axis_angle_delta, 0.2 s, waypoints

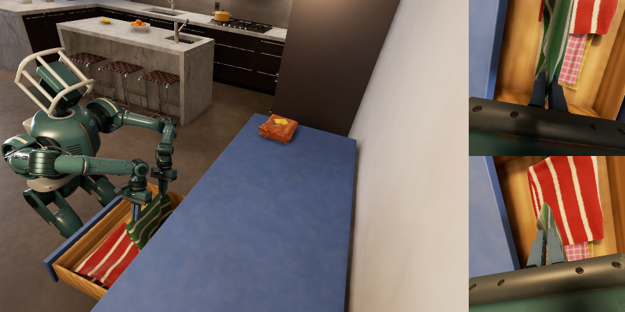R 505 -165 879, 9 -37 -93, -100 0 -9, 5. L 505 25 855, 9 -33 -94, -100 0 -10, 7. Base. Camera 1082 -769 1761, -25 78 -57, 93 37 10

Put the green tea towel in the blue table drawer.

right position: -2.5 0.0 -2.4; rotation: -0.06 1.00 0.01 1.6; gripper: 0.7
left position: -2.5 0.0 -2.4; rotation: -0.03 1.00 -0.02 1.6; gripper: 0.7
